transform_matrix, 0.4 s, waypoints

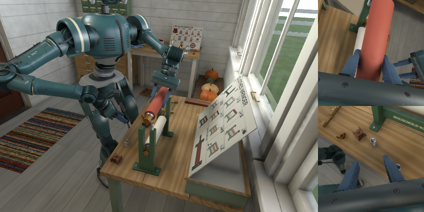R 343 -179 834, 24 60 -76, 92 -38 -1, 51. L 528 -136 978, 2 -50 -87, -89 -40 21, 44. Base. Camera 948 -650 1360, -54 67 -51, 76 64 4
right matrix: 0.297 0.925 0.237 0.343 0.703 -0.380 0.601 -0.179 0.646 -0.012 -0.763 0.834; gripper: 0.051
left matrix: 0.455 -0.890 0.023 0.528 -0.766 -0.405 -0.500 -0.136 0.455 0.210 -0.866 0.978; gripper: 0.044
base: 0.000 0.000 0.000

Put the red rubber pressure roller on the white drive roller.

right matrix: 0.297 0.925 0.237 0.343 0.703 -0.380 0.601 -0.178 0.646 -0.012 -0.763 0.834
left matrix: 0.456 -0.890 0.023 0.526 -0.764 -0.404 -0.504 -0.135 0.458 0.212 -0.864 0.921; gripper: 0.034
